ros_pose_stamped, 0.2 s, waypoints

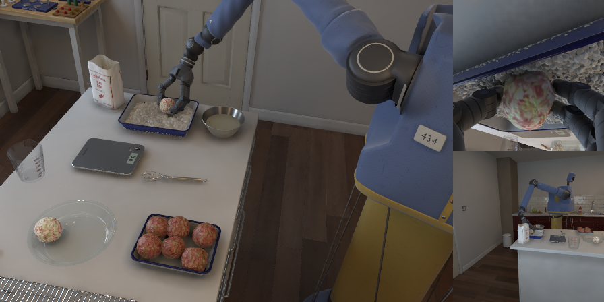R -41 -1021 944, 61 -6 -79, 8 100 -1, 53, tips 0 -39 177, 15 37 178, -15 37 178. Base. Camera 1088 -60 1890, -67 -40 -62, -55 83 6
pose: {position: {x: -0.0406, y: -1.0215, z: 0.9443}, orientation: {x: 0.038, y: 0.945, z: -0.018, w: 0.325}}
gripper: {position: 0.0534}
thumb: {thumb_x: 0.0000, thumb_y: -0.0390, thumb_z: 0.1768}
index: {index_x: 0.0152, index_y: 0.0370, index_z: 0.1781}
middle: {middle_x: -0.0152, middle_y: 0.0369, middle_z: 0.1785}
base: {forward: 0.0000, left: 0.0000, turn_left: 0.000}

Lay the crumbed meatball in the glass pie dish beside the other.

pose: {position: {x: -0.0422, y: -1.0256, z: 0.9455}, orientation: {x: 0.033, y: 0.921, z: -0.019, w: 0.387}}
gripper: {position: 0.0389}
thumb: {thumb_x: 0.0000, thumb_y: -0.0345, thumb_z: 0.1764}
index: {index_x: 0.0152, index_y: 0.0334, index_z: 0.1775}
middle: {middle_x: -0.0152, middle_y: 0.0331, middle_z: 0.1779}
